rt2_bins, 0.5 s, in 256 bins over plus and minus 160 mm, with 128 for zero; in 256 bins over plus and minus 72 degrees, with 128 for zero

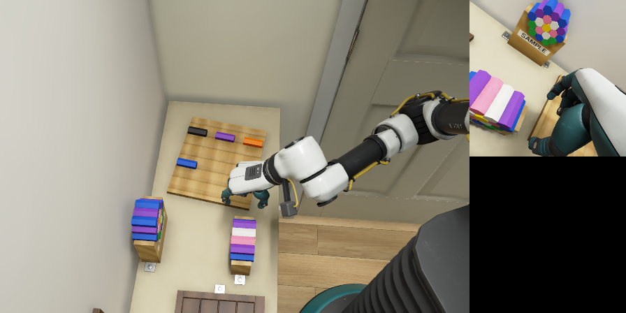R 349 -383 120, 1 0 -100, 90 -43 1, 41, tips 15 8 124, 15 85 125, 6 43 74, -10 40 66, -21 39 58. Camera 533 33 1040, -19 -50 -85, -95 32 2

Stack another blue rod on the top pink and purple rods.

0 108 70 88 132 126 119 146 128 128 128 128 128 128 128 128 128 128 128 128 128 128 129
